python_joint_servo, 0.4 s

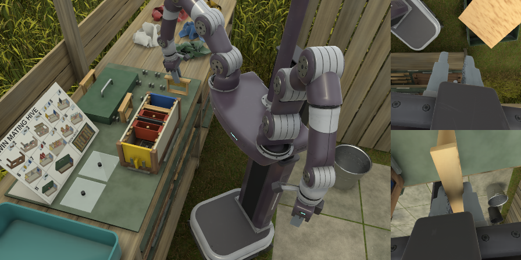R joints 68 38 13 113 -14 30 -14, 149 -481 148, -20 16 -97, -64 -77 1, 23. L joints 72 -1 25 126 -1 30 58, 138 436 270, -1 1 -100, 78 63 0, 24. Torso joints 875. Base. Camera 639 719 1151, -31 -61 -73, -91 42 3
right.servo_j([1.183, 0.668, 0.225, 1.970, -0.253, 0.516, -0.251])
right.gripper.move(0.023)
left.servo_j([1.260, -0.022, 0.431, 2.198, -0.016, 0.528, 1.005])
left.gripper.move(0.024)
torso.move(0.875)
base.move(0.000, 0.000, 0.000)

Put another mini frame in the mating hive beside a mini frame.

right.servo_j([1.031, 0.415, 0.144, 2.086, -0.129, 0.747, -0.227])
right.gripper.move(0.013)
left.servo_j([1.259, -0.022, 0.431, 2.198, -0.016, 0.528, 1.005])
